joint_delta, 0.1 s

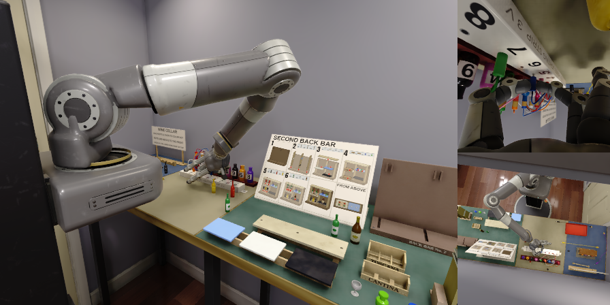R joints 38 74 58 112 -113 12 -67, 626 252 911, 33 63 -70, -90 44 -3, 8, tips 0 -17 158, 30 114 166, 0 14 159, -30 115 165. Torso joints 860. Base. Camera -106 -501 1275, 73 64 -25, 66 -75 1

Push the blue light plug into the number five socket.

R500500500500500500500509t500497501i500510492m500505501r500509493 B500500500
